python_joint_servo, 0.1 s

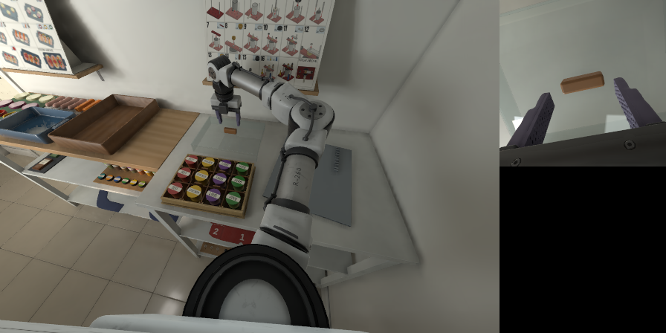R joints 24 104 -92 73 97 -88 57, 869 132 110, 14 -2 -99, -15 -99 0, 71. Torso joints 606. Base. Camera 248 5 534, 65 4 -76, 6 -100 0
arm.servo_j([0.418, 1.806, -1.605, 1.266, 1.687, -1.532, 1.002])
arm.gripper.move(0.071)
torso.move(0.606)
base.move(0.000, 0.000, 0.000)

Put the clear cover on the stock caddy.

arm.servo_j([0.416, 1.787, -1.614, 1.271, 1.670, -1.518, 1.009])
